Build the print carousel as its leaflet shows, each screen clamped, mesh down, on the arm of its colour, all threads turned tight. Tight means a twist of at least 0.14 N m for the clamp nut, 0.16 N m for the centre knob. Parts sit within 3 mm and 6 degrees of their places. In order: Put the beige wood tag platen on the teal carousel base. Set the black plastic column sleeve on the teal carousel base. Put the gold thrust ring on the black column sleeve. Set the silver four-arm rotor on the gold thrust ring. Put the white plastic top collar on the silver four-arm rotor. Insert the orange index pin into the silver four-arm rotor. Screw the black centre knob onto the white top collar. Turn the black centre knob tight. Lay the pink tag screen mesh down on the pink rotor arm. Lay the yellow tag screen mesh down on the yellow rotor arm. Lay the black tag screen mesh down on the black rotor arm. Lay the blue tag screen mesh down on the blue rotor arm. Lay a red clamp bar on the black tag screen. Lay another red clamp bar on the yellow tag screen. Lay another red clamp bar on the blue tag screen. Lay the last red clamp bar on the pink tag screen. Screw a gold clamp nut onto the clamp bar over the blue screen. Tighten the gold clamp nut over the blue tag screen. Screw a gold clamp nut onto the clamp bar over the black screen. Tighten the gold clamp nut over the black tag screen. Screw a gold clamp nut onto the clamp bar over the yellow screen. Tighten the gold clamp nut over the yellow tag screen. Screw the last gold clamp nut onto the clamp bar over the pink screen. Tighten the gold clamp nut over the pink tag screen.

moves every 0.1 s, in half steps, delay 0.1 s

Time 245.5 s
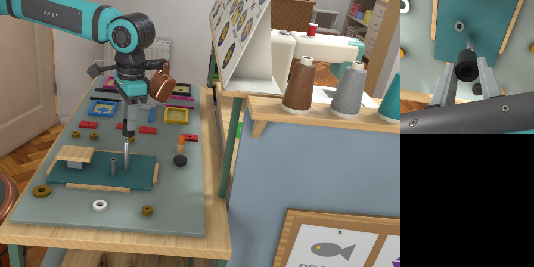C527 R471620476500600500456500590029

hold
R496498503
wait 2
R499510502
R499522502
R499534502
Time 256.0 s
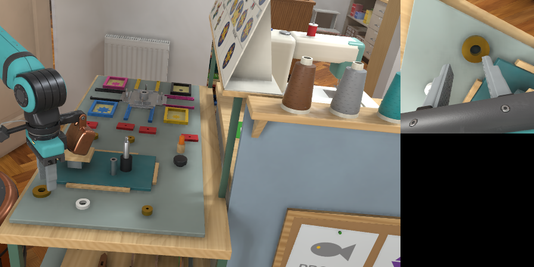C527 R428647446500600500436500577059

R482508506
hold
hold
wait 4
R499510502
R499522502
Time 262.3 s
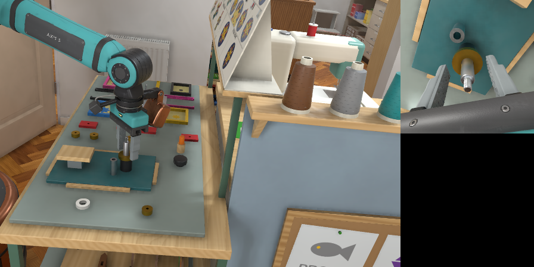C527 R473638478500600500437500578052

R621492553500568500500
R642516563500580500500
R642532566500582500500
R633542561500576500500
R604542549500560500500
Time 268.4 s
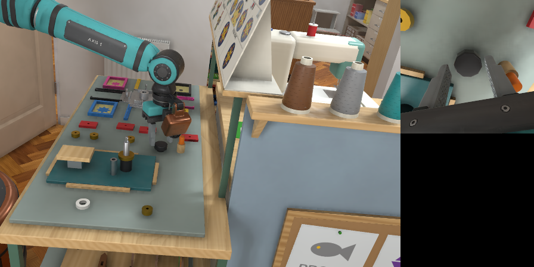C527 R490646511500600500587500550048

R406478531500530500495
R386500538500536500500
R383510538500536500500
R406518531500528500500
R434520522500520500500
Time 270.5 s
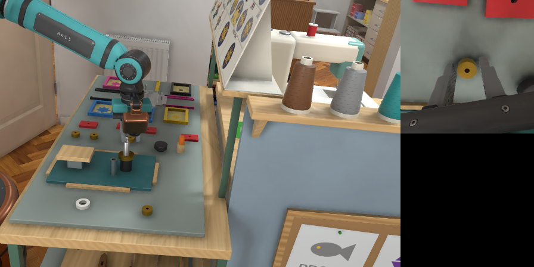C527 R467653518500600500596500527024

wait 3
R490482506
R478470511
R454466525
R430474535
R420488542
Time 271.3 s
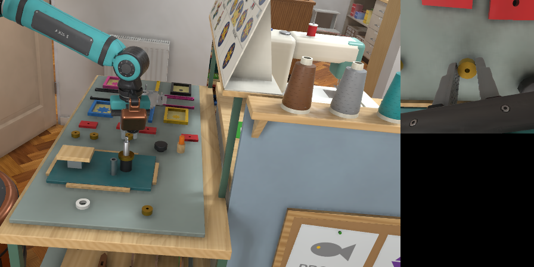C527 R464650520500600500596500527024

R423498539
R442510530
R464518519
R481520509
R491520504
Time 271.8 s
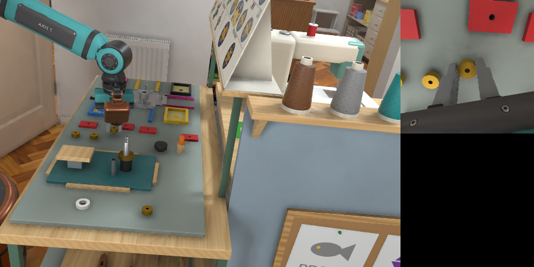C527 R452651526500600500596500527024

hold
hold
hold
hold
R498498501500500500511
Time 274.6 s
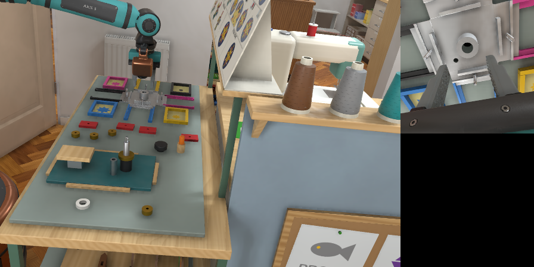C527 R467640600500600500600500503052

hold
hold
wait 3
R500498498
R500498496
hold
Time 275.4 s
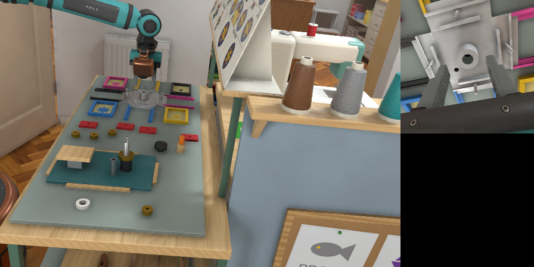C527 R467641602500600500600500502052

hold
R498498498
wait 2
R498512500
R498528500
R498544502
R498552500
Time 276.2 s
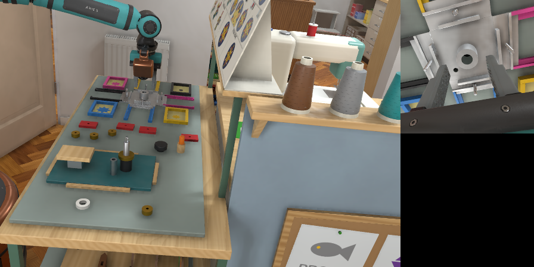C527 R467644602500600500600500502052

R498548500500500500500
R498540500
R498526500
hold
hold
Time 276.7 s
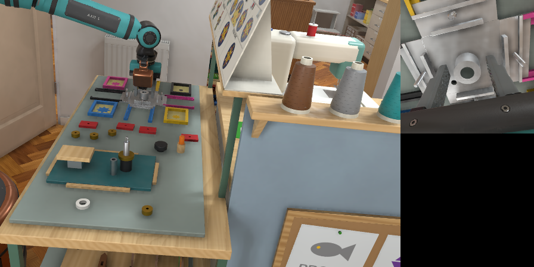C527 R467652602500600500600500502052

hold
R498498498500500500460
R498498498500500500460
R498498498500500500460
R498498498500500500490
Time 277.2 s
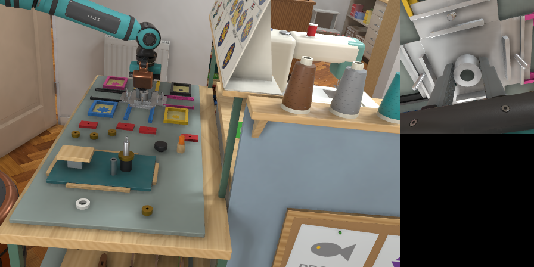C527 R467652602500600500600500502033

R498498498500500500490
R498498498500500500490
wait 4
R498474498
R498448492
R499424470
R499414438
R502416396
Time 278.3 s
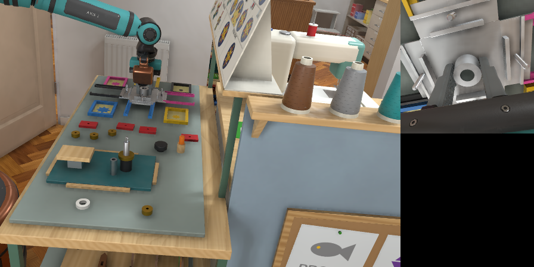C527 R467645599500600500600500502034

R503428362
R503436340
R503442332
R503444328
R504446326
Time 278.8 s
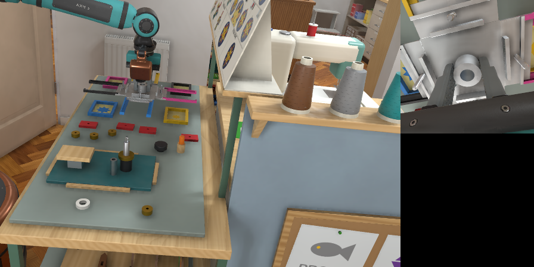C527 R468633571500600501600500502034

R504446326
R502446326
R502446326
R502450326
R502460324
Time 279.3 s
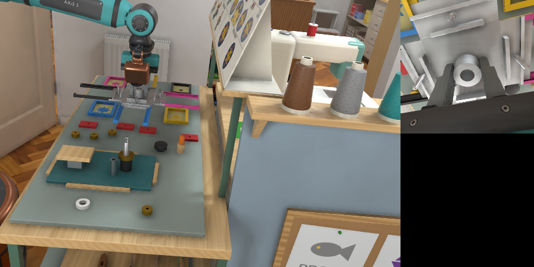C527 R469625539500600501600500502034

R504472322
R502484322
R504490320
R504492320
R504492322
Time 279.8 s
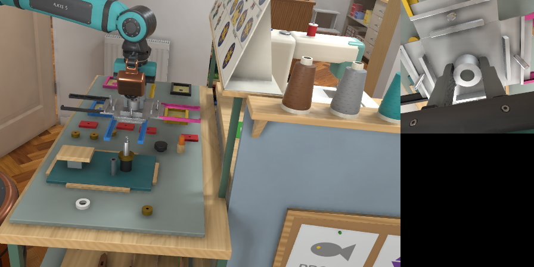C527 R470622505500600501600500502034

R502492334
R501496354
R500504390
R500510426
R499512460
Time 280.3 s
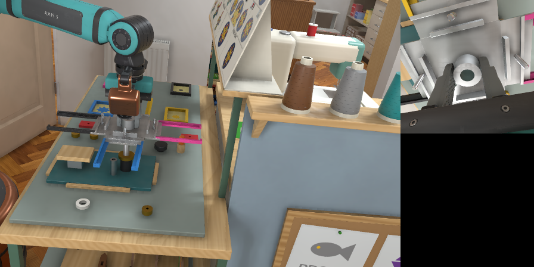C527 R470623479500600501600500502034

hold
hold
hold
hold
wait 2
R498492502
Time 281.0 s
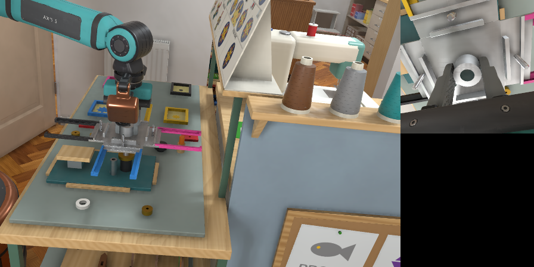C527 R471624477500600500600500502034

R498492504
hold
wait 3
R498504502
R498514502
R498524502
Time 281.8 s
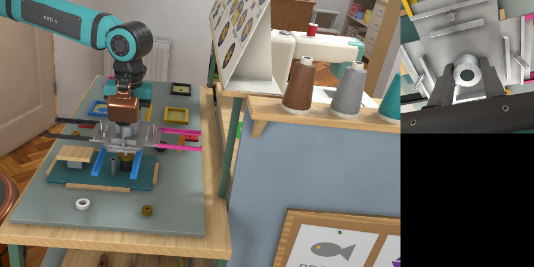C527 R471625477500600500600500502034

R498530502
R498536502
R498542502
R498544502
R498540502
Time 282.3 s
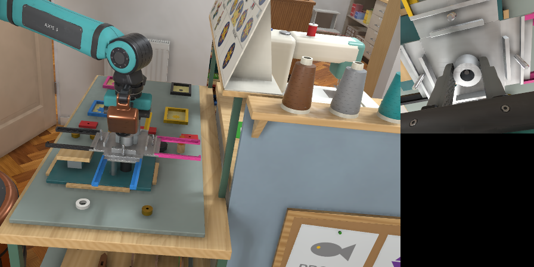C527 R471633477500600500600500502034

R498528502
R498520502
hold
hold
hold
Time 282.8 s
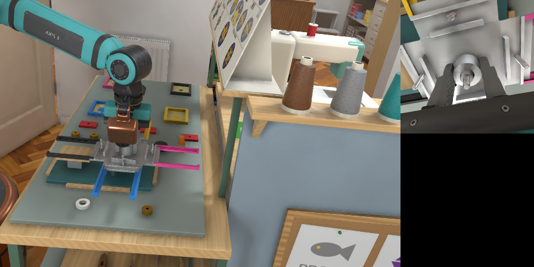C527 R471638477500600500600500502034

hold
R498498500500500500510
hold
hold
hold
R498498502
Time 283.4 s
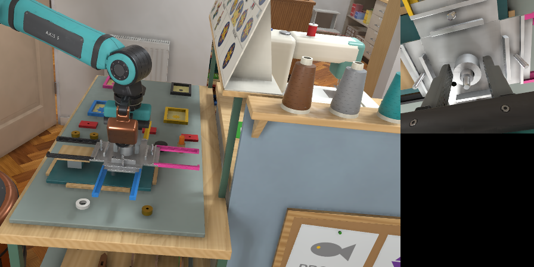C527 R471638477500600500600500502044

hold
hold
R498472502
R496446498500504500500
R488420482500520500500
R477412458500544500500
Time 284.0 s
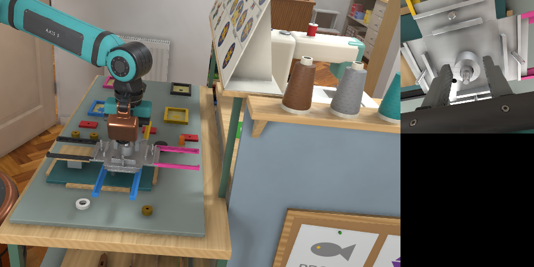C527 R470633476500600500600500500044

R460440422500580500500
R446476391500612500506
R435510370500634500500
R431530360498644501500
R431540360498644501500
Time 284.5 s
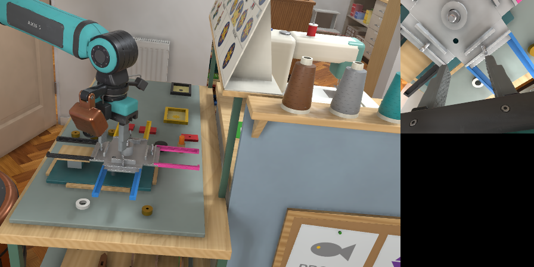C527 R461628457500600501578500437050

R435550370498636501500
R448572398499606502500
R463592432499572502500
R480592464500540500500
R490576485498518499500
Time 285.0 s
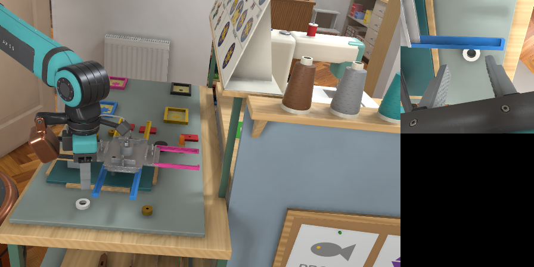C527 R453642439500600501522501403050

R493548494
hold
hold
R498500502500500500500
hold
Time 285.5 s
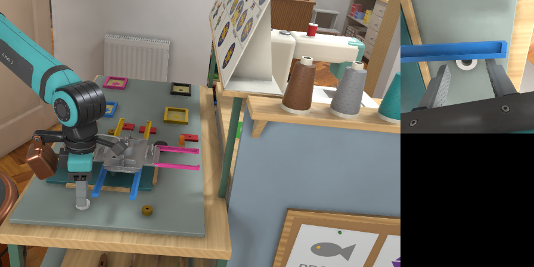C527 R452648438500600500519500402050

hold
R500510502
R499522504
R499530504
R497530504
R498518502
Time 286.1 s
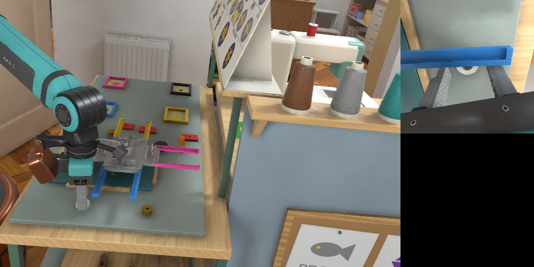C527 R452652438500600500520500402050

hold
hold
hold
R498498502500500500460
R498498502500500500460
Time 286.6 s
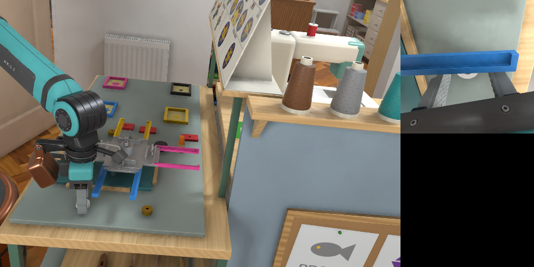C527 R452654438500600500520500402049

R498498502500500500460
R498498502500500500469
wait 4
R498474502
R500448502
R501414506
R504390513
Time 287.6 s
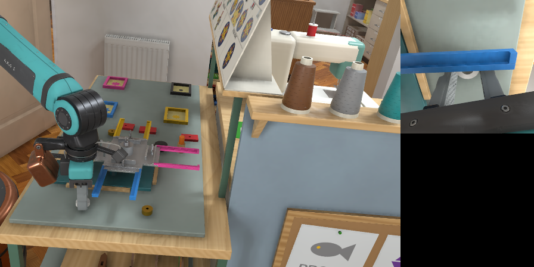C527 R452650438500600500519500402030

R512382533
R525386558
R541406592
R554428619
R561444636
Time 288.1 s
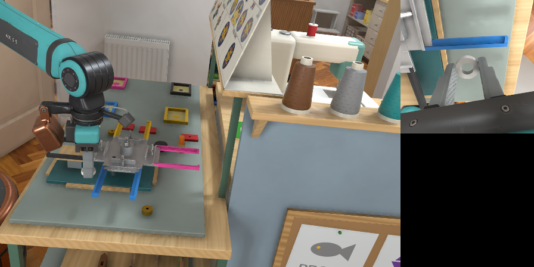C527 R456631447500600500519500402030

R564456641
R561464634
R554476619
R539494589
R525508560
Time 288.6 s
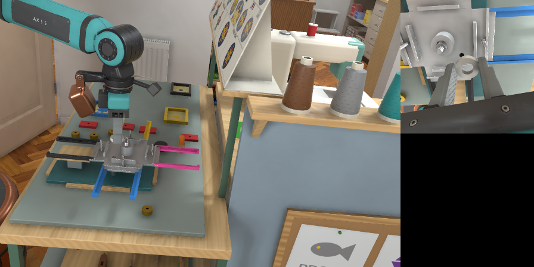C527 R468624471500600500519500402030

R512512531
hold
hold
hold
hold
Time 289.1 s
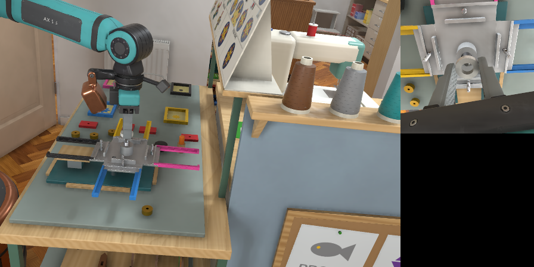C527 R471626477500600500520500402030

R498508502
R497518504
R497530504
R500532502
R498528502
R498522502
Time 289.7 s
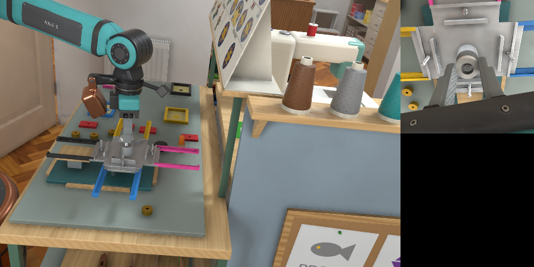C527 R471630477500600500520500402030

R498514502
hold
hold
hold
hold
R498498502500500500511
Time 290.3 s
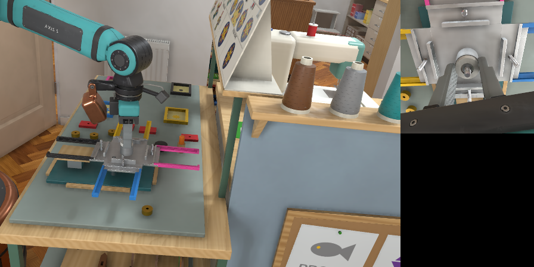C527 R471633477500600500520500402030

hold
hold
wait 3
R498472502
R501450504500496500500
R520442522500476500500
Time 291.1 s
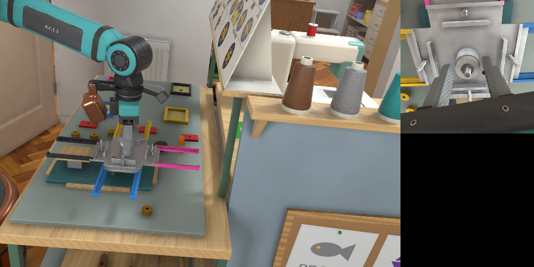C527 R471632477500600500520500402041

R546452546500450500492
R577478577500418500500
R603504603500392500500
R616522617501374498500
R624536624501368498500
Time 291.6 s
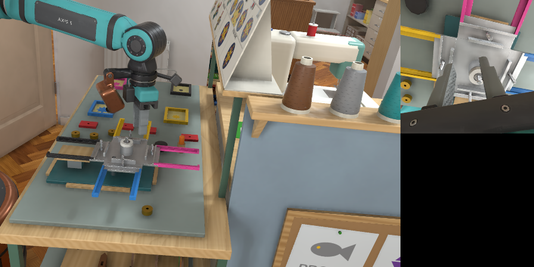C527 R482626488499600500558500418033

R620544619501370498500
R609550612500380497500
R586548589501406497500
R560542563501434497500
R533526535500464498500
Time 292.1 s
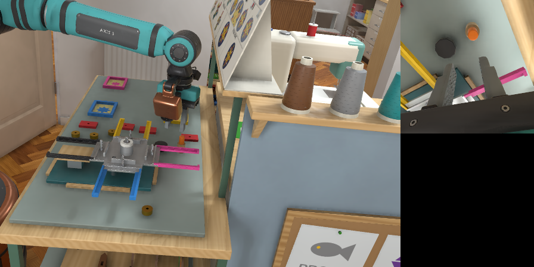C527 R503635508499600500598500482033

R515514518
R503502508500494498500
hold
hold
hold
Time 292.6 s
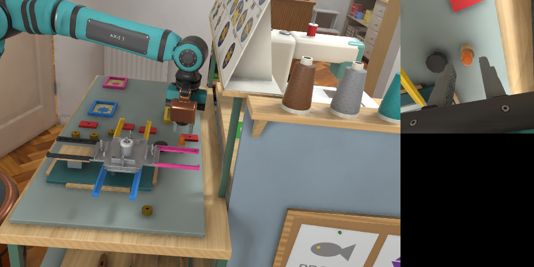C527 R506638511500600500600500493033

R498512500500500500500
R498526500
R498536500
R498536502
hold
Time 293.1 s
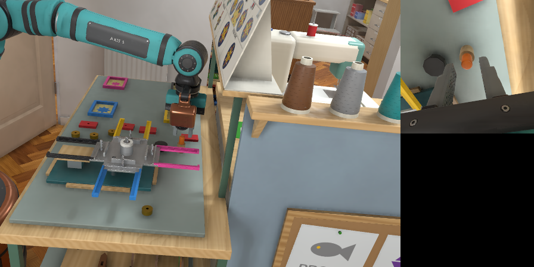C527 R506642511500600500600500494033

R498512502
hold
hold
R498498500500500500466
hold
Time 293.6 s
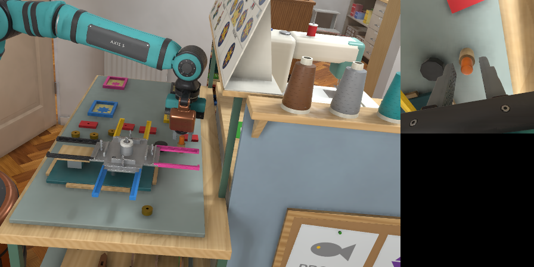C527 R506644511500600500600500494019

hold
hold
R496496502
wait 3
R498474502
R498450502
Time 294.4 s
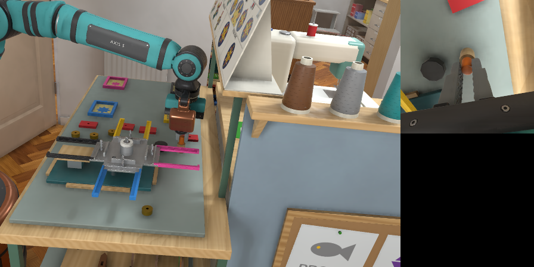C527 R506644511500600500600500494014

R498420500
R494404496500494500500
R477404479500470500500
R455412461500440500500
R432426438500408500500
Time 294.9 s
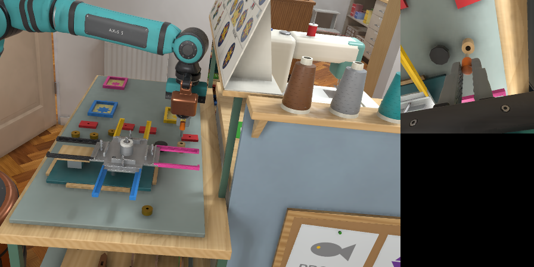C527 R504629509500600500600500505014

R414440422500384500500
R405450411500370500500
R400454408500364500500
R400458408500364500500
R401458409500364500500
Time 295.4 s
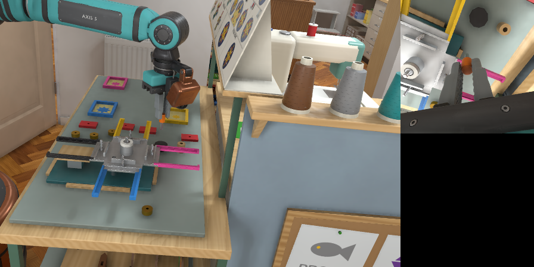C527 R488619493500600500566500575014

R400464407500364500500
R401470406500362500500
R403482411500368500500
R416496420500382500500
R431520439498406500500
